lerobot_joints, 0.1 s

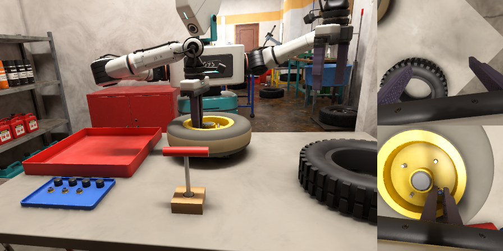R joints 94 29 -79 108 97 -101 -160, 399 -87 948, 0 0 -100, 86 -50 0, 12. L joints 123 52 -98 87 -71 109 -111, 462 316 1078, 0 1 -100, -53 85 0, 128. Torso joints 301. Base. Camera 1179 -169 1197, -95 6 -29, 8 99 -6
{"right_j1.pos": 93.5, "right_j2.pos": 28.6, "right_j3.pos": -79.1, "right_j4.pos": 107.9, "right_j5.pos": 97.1, "right_j6.pos": -101.1, "right_j7.pos": -159.5, "right_grip.pos": 9, "left_j1.pos": 122.6, "left_j2.pos": 51.6, "left_j3.pos": -98.2, "left_j4.pos": 87.2, "left_j5.pos": -70.5, "left_j6.pos": 108.5, "left_j7.pos": -111.0, "left_grip.pos": 100, "t1.pos": 301.4, "forward.pos": 0.0, "left.pos": 0.0, "turn_left.pos": 0.0}

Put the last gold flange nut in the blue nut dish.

{"right_j1.pos": 93.4, "right_j2.pos": 28.5, "right_j3.pos": -78.5, "right_j4.pos": 108.1, "right_j5.pos": 96.9, "right_j6.pos": -101.5, "right_j7.pos": -166.0, "right_grip.pos": 7, "left_j1.pos": 122.6, "left_j2.pos": 51.6, "left_j3.pos": -98.2, "left_j4.pos": 87.2, "left_j5.pos": -70.5, "left_j6.pos": 108.5, "left_j7.pos": -111.0, "left_grip.pos": 100, "t1.pos": 301.5, "forward.pos": -0.1, "left.pos": 0.0, "turn_left.pos": 0.0}
